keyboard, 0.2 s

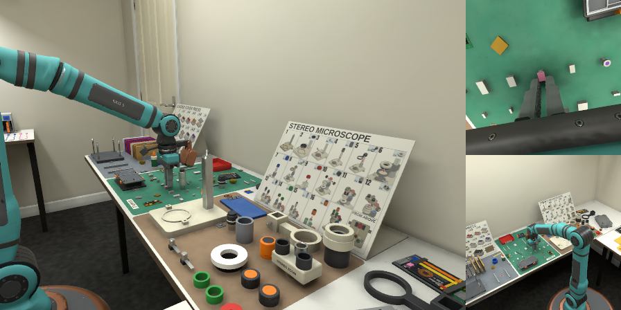R -244 379 1065, 0 100 0, -55 0 83, 9. Base. Camera 1182, 0 24 97, 100 0 0

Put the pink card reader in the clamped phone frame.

> r5 x1
